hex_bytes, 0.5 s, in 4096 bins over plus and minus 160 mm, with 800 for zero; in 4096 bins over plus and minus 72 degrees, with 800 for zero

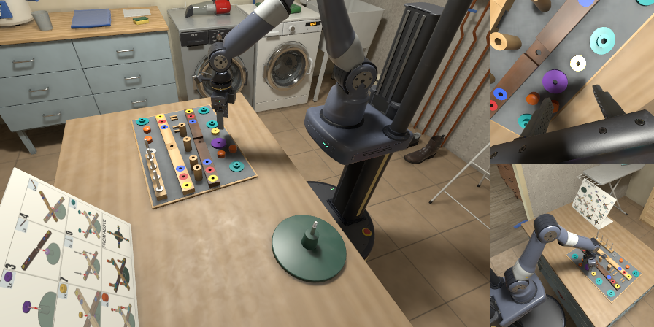R -68 543 824, 1 100 1, 15 -1 99, 68. Base. Camera 636, 1 67 74, 100 -2 0

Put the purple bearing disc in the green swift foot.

88E6939B280580385662A800800800
